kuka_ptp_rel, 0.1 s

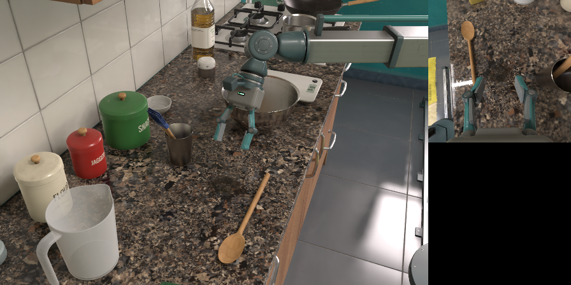R joints -27 92 176 182 31 -72 121, 797 502 109, 8 58 -81, 99 -15 -2, 60. Torso joints 688. Base. Camera 528 1253 680, 31 -75 -59, -92 -38 0

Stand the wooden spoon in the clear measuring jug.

PTP_REL {A1 -0.70, A2 -0.84, A3 -3.8, A4 -3.9, A5 1.43, A6 0.72, A7 -1.79}
